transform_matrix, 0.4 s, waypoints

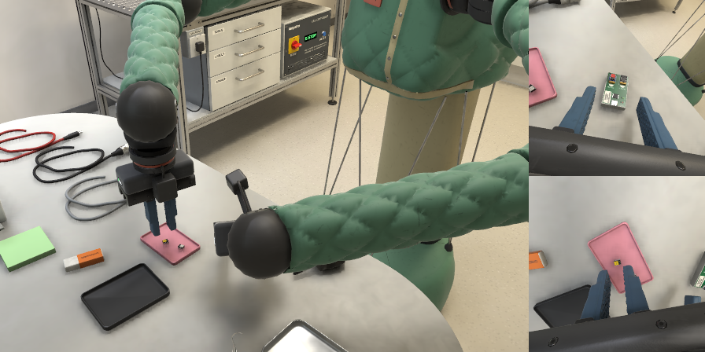R 911 190 50, 0 0 -100, -99 12 0, 18. L 804 280 42, -40 -71 -58, -87 49 0, 52. Camera 1181 795 577, -52 -65 -56, -78 62 1
right matrix: -0.118 -0.993 0.003 0.911 -0.993 0.118 -0.002 0.190 0.001 -0.003 -1.000 0.050; gripper: 0.018
left matrix: -0.281 -0.871 -0.403 0.804 -0.502 0.491 -0.711 0.280 0.818 0.003 -0.576 0.042; gripper: 0.052

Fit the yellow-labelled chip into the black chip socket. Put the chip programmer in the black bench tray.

right matrix: -0.110 -0.994 0.002 0.909 -0.994 0.110 -0.003 0.187 0.003 -0.002 -1.000 0.020; gripper: 0.014
left matrix: -0.281 -0.871 -0.403 0.794 -0.503 0.491 -0.712 0.262 0.818 0.003 -0.576 0.016
